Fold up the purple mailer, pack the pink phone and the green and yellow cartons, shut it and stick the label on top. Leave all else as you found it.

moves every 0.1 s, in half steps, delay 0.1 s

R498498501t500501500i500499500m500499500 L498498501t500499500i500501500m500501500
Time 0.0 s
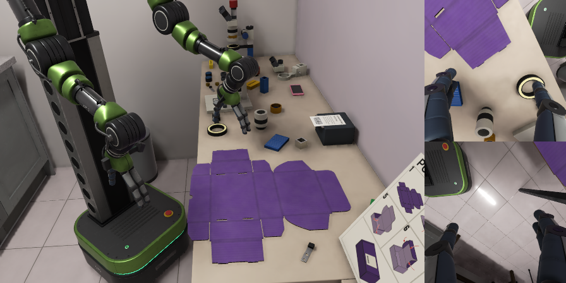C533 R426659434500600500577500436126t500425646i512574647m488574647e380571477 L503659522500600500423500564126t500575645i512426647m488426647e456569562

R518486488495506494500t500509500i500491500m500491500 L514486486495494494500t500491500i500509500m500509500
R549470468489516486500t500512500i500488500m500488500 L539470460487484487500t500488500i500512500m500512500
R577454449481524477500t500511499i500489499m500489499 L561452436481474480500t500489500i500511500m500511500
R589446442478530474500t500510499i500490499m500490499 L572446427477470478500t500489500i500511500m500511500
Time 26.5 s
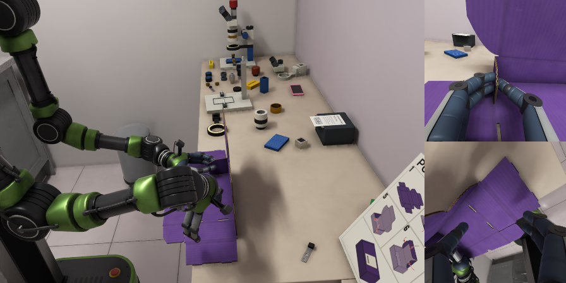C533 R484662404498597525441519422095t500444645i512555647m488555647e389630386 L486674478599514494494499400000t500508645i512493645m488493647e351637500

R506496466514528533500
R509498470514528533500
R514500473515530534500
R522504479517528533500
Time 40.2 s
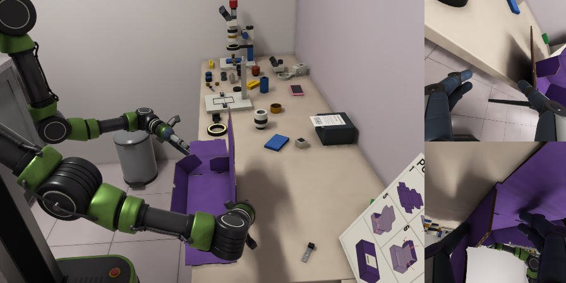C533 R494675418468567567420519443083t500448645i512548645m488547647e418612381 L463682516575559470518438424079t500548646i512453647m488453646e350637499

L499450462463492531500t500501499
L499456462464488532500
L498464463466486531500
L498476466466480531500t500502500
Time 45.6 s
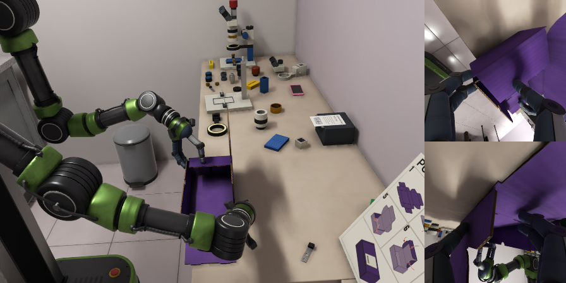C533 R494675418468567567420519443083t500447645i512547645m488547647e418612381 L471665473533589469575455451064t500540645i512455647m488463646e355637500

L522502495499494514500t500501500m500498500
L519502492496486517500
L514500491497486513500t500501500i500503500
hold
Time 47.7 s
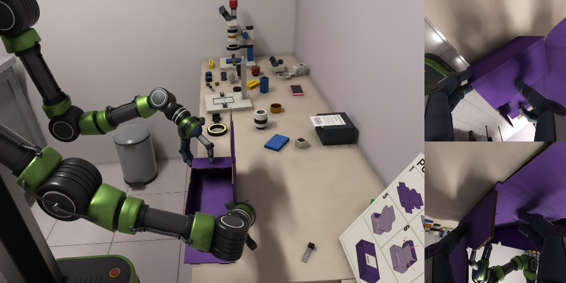C533 R495675418469566568419519445084t500446645i512546645m488547647e418612381 L478665474526592471577462449071t500542645i512452647m488456646e365636500

hold
R488526505502496493500 L500502497
R490526503503500495500 L497502497
hold
hold
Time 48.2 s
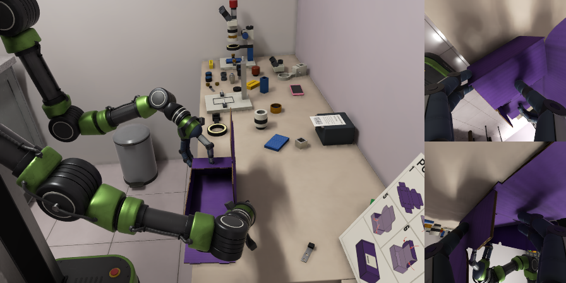C533 R495675418469566568418518445084t500446645i512546645m488547647e417612381 L477665474526592471578462449071t500543645i512452647m488457646e365636500

hold
R488526502503500495500 L496500495
R490526500502504496500 L492502496501500502500
L493504495505500506500
L498506494510500512500
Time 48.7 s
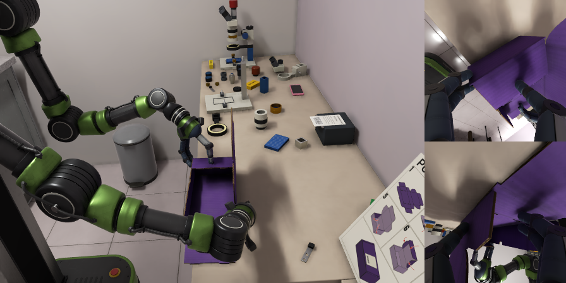C533 R495676418470566569417518447084t500446645i512546645m488547647e417613381 L477665474527592472578462449071t500543645i512454647m488458646e364636500

R488526502503500495500 L502506493514498517500t500504501i500499500m500494501
L504508492515498519500
hold
L501504494506500508500
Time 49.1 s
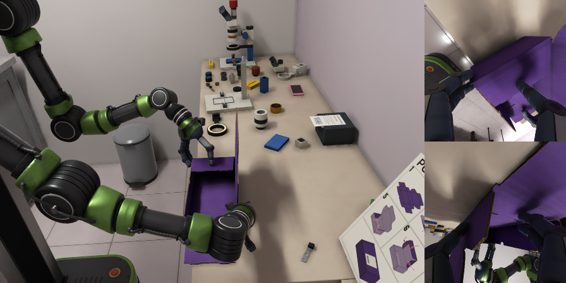C533 R495676418471566569417518448084t500445645i512546645m488547647e416614381 L477666474520596478580471448075t500546646i512454647m488455647e368636499

Lt500496500i500504500m500506499
hold
hold
hold
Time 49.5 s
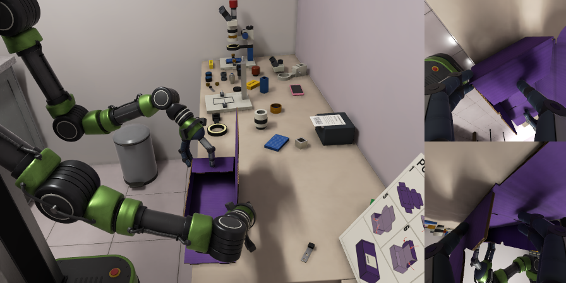C533 R495676418471566569417517448084t500445645i512546645m488547647e416614381 L477666473517597481581475447074t500546646i512454647m488457647e369635499

L503506495506496508500
L508510494513494513500
L511512491518492519500
L512514493521492522500t500495500i500505500m500503500
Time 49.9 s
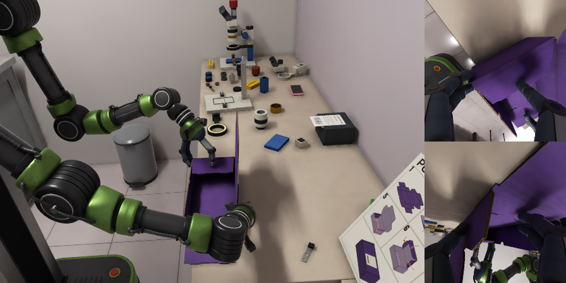C533 R495676418471566569417518448084t500445645i512546645m488547647e416614381 L477667473515598484582479447072t500545646i512454647m488459646e371635498

R490526503 L506516495525496524500t500487498i500512499m500510499
L500520497526502525500t500478496i500521498m500518498
L494520499525508524500t500471493i500527496m500525496
L494516499519510520500t500478494
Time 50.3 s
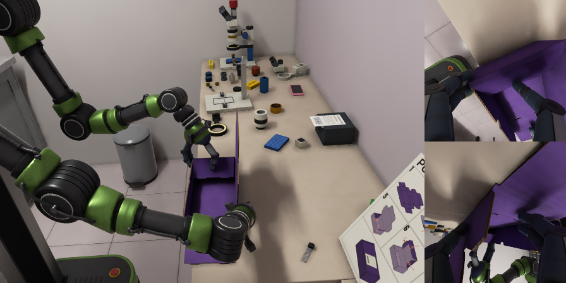C533 R495676418471566569416518448085t500445645i512546645m488547647e416613381 L478669473502600497585497448059t500535644i512457646m488461646e379633496

L494514499517512517500t500480494i500527495m500524496
L493514498514514517500i500524495m500521496
L492516499518518522500
L490518500518522524500t500492498i500522495m500518496
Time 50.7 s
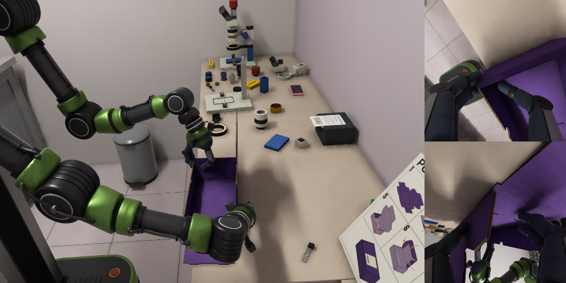C533 R495676417471566569416518448084t500446645i512546645m488547647e416613381 L476671475491599509581512442020t500511638i512472645m488477644e384631494

L491518502508524516500t500500501i500514497m500510498
L494516505494526505500t500513506i500502501m500496502
L496512508485526497500t500523508i500493502m500486504
L497510513481526492500t500519507i500495503m500488504
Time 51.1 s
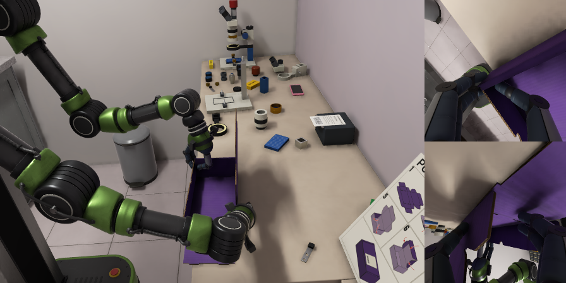C533 R495676417471566570416518448084t500446645i512546645m488547647e416613381 L474672476483597517571524433012t500510639i512479644m488485643e388629493

L499504514482524491500t500523503i500487501m500482502
L499504514485524489500t500520501m500488501
L503504513490526488500t500517500m500492500
L505504512493528488500t500506500i500499500m500501500
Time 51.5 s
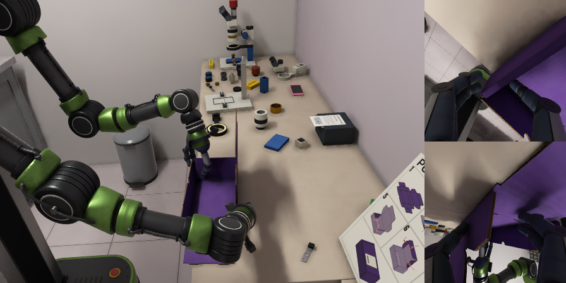C533 R495676417471566570416517448084t500446645i512546645m488547647e416614381 L474673477489599509561513422054t500538646i512467647m488466647e385631496

L509504508493532488500t500500499
L514504504494538487500t500505499i500504500m500504500
L521506501494542484500t500499500i500502500
L530506499495542478500t500495500i500503500m500503499
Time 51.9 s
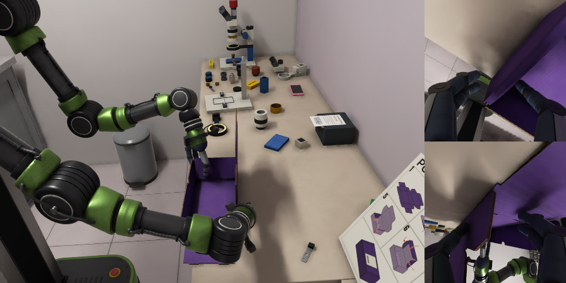C533 R495676417471566570416518448084t500446645i512546645m488547647e416614381 L475674479498600506546506411062t500545645i512467647m488466647e383632497

L534506498494536474500t500492500i500503499m500504499
L538506499495532468500t500493499i500504499m500504499
L540506498495528463500t500494499i500504499m500504499
L541506497497526461500t500494500i500504500m500504500
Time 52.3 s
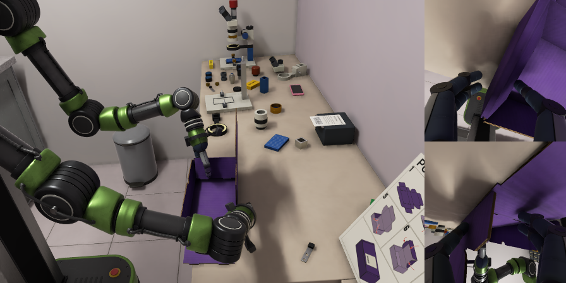C533 R495676417471566570416517448084t500446645i512546645m488547647e416614381 L481675478513599501525498403053t500541645i512470646m488470646e384631498

L543506496500524459500t500495500i500504500m500504500
L544504497501522457500t500495500i500504500m500504500
L544504497504520455500t500495500i500504500m500504500
L547504497504520455500t500495500i500504500
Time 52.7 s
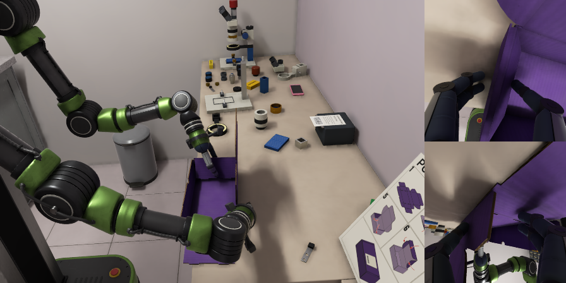C533 R495676417471566570416518448084t500446645i512546645m488547647e416614381 L488675478536593497509493401044t500536645i512475646m488475646e381632499

L551504496507518455500t500495500i500504500m500503500
L551504496510516458500t500495500m500503500
L538508492514508473500i500503500m500504500
L520510489520500489500t500495499i500504499m500504499
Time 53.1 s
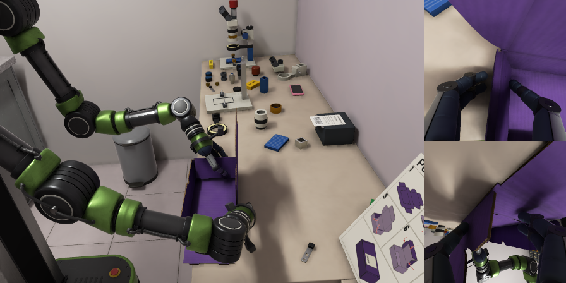C533 R495676417471566570416518448084t500446645i512546645m488547647e416614381 L497675477558581494496496400036t500531645i512479646m488479646e379633499

L506510492518496503500t500494499i500505499m500505499
L502508496514498507500t500494499i500505499m500505499
L501504502t500494499i500505499m500505499
Lt500494499i500505499m500505499
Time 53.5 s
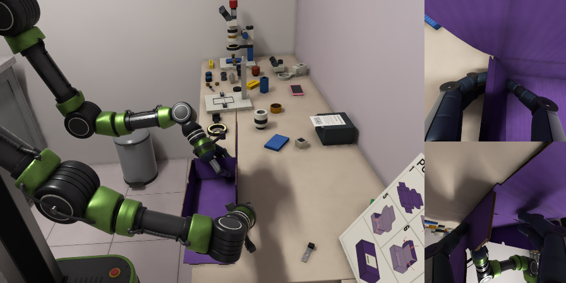C533 R495676417471566570416518448084t500446645i512546645m488547647e416614381 L500677476561579502496506400025t500526644i512483645m488484645e380632498

Lt500493499i500506499m500505499
Lt500493498i500507499m500506499
Lt500493498i500507499m500507499
Lt500492498i500509498m500508498
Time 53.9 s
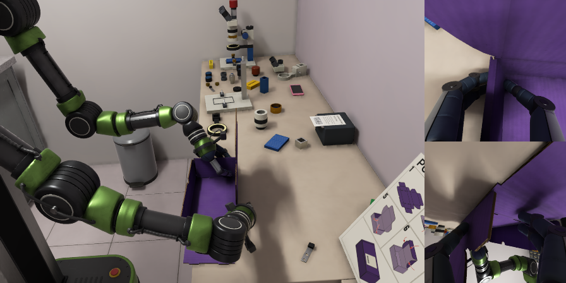C533 R495676417471566569416517448084t500446645i512547645m488547647e416614381 L500677476560580503496507400018t500522644i512486645m488487645e381632498

L499502498500500500500t500492498i500509498m500509498
L500502500493500498500t500492498i500510497m500509497
L498500504481500495500t500492497i500511496m500511496
L498500510467500491500t500491497i500512496m500511496
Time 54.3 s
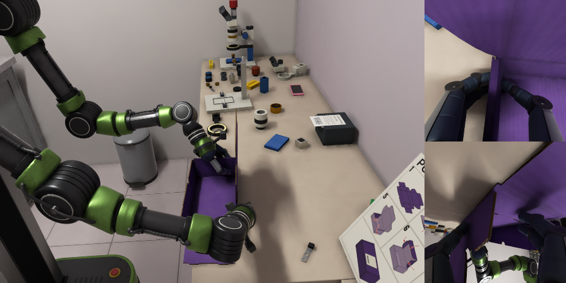C533 R495676417471566569416517448084t500446645i512547645m488547647e416614381 L500677477560580503496507400011t500517643i512489645m488489645e381632498

L499500514458500490500t500491497i500512496m500512496
L499498514457498489500t500490496
L499498514460498486500t500489496i500509497m500511496
L499496511469496487500t500487495i500508497m500511496
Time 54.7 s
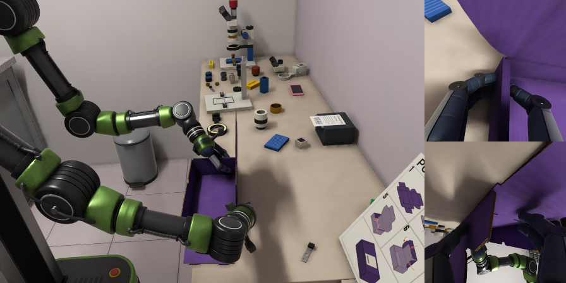C533 R495676417471566569416517448084t500446645i512547645m488547647e416614381 L500677478564576487496486401005t500516643i512495644m488493644e378633501

Lt500485494m500512496
L502496506491498495500t500483492
Lt500481492i500506497m500512495
hold
